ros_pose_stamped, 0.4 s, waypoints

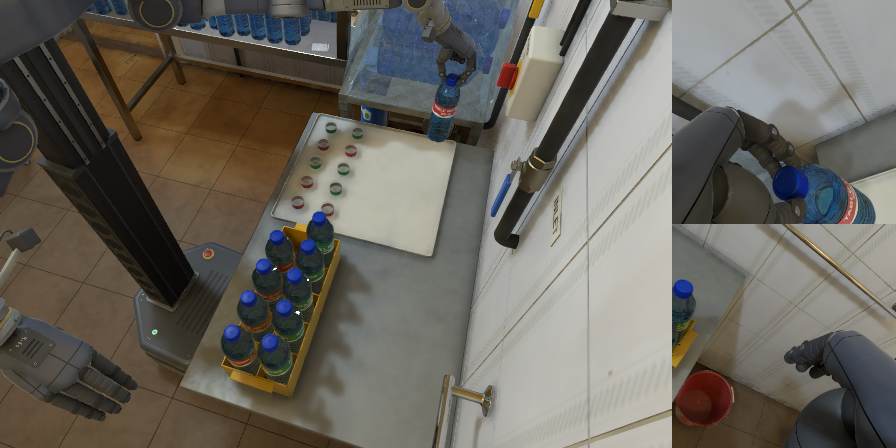R 400 -429 359, 0 0 -100, 100 0 0, 96, tips 15 -12 123, 21 106 124, 4 106 125, -13 107 122, -28 104 102. L 678 509 272, 0 0 -100, -95 -30 0, 21, tips 15 -28 124, 26 -64 126, 6 -64 125, -10 -40 58, -21 -40 52. Base. Camera 790 -457 995, -23 51 -83, 92 40 -1
right_pose: {position: {x: 0.4000, y: -0.4288, z: 0.3586}, orientation: {x: -0.707, y: -0.707, z: 0.001, w: 0.001}}
right_gripper: {position: 0.0960}
right_thumb: {thumb_x: 0.0149, thumb_y: -0.0120, thumb_z: 0.1231}
right_index: {index_x: 0.0211, index_y: 0.1056, index_z: 0.1242}
right_middle: {middle_x: 0.0039, middle_y: 0.1063, middle_z: 0.1253}
right_ring: {ring_x: -0.0125, ring_y: 0.1067, ring_z: 0.1216}
right_little: {little_x: -0.0281, little_y: 0.1044, little_z: 0.1022}
left_pose: {position: {x: 0.6782, y: 0.5087, z: 0.2720}, orientation: {x: -0.807, y: 0.591, z: -0.002, w: 0.000}}
left_gripper: {position: 0.0209}
left_thumb: {thumb_x: 0.0150, thumb_y: -0.0284, thumb_z: 0.1241}
left_index: {index_x: 0.0257, index_y: -0.0645, index_z: 0.1257}
left_middle: {middle_x: 0.0062, middle_y: -0.0641, middle_z: 0.1248}
left_ring: {ring_x: -0.0096, ring_y: -0.0400, ring_z: 0.0581}
left_little: {little_x: -0.0212, little_y: -0.0403, little_z: 0.0522}
base: {forward: 0.0000, left: 0.0000, turn_left: 0.000}

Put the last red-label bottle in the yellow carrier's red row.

right_pose: {position: {x: 0.4000, y: -0.4290, z: 0.3583}, orientation: {x: -0.707, y: -0.707, z: 0.000, w: 0.001}}
left_pose: {position: {x: 0.6419, y: 0.4422, z: 0.3088}, orientation: {x: -0.766, y: 0.643, z: 0.000, w: -0.002}}
left_gripper: {position: 0.0060}
left_thumb: {thumb_x: 0.0193, thumb_y: -0.0588, thumb_z: 0.1116}
left_index: {index_x: 0.0207, index_y: -0.0455, index_z: 0.1187}
left_middle: {middle_x: 0.0052, middle_y: -0.0501, middle_z: 0.1188}
left_ring: {ring_x: -0.0100, ring_y: -0.0418, ring_z: 0.0562}
left_little: {little_x: -0.0210, little_y: -0.0408, little_z: 0.0514}
base: {forward: 0.0000, left: -0.0001, turn_left: 0.000}
